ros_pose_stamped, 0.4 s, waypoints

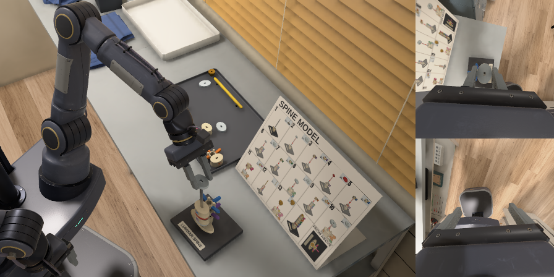R 369 -152 1042, 0 0 -100, 0 -100 0, 110. L 499 246 1047, 47 -16 -87, -33 -95 0, 34. Base. Camera 866 -298 1981, -35 55 -76, 85 53 -1
right_pose: {position: {x: 0.3694, y: -0.1516, z: 1.0425}, orientation: {x: 1.000, y: 0.000, z: -0.001, w: 0.001}}
right_gripper: {position: 0.1100}
left_pose: {position: {x: 0.4986, y: 0.2464, z: 1.0466}, orientation: {x: 0.953, y: -0.160, z: 0.256, w: 0.042}}
left_gripper: {position: 0.0339}
base: {forward: 0.0000, left: 0.0000, turn_left: 0.000}

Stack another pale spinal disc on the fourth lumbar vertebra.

right_pose: {position: {x: 0.3694, y: -0.1518, z: 1.0424}, orientation: {x: 1.000, y: 0.000, z: 0.000, w: 0.000}}
left_pose: {position: {x: 0.4988, y: 0.2470, z: 0.9894}, orientation: {x: 0.953, y: -0.160, z: 0.255, w: 0.042}}
left_gripper: {position: 0.0285}
